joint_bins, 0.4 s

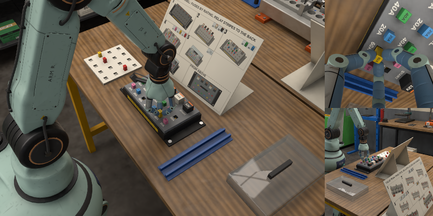R joints 8 12 128 1 31 3, 347 -55 77, 0 -2 -100, 98 -20 1, 11, tips 0 -13 146, 12 7 146, -12 7 146. Torso joints 269. Base. Camera -138 -516 861, 48 45 -76, 68 -73 0

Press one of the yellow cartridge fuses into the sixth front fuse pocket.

128 132 129 128 123 128 0 128 128 128 128 128 128 128 128 128 128 128 128 128
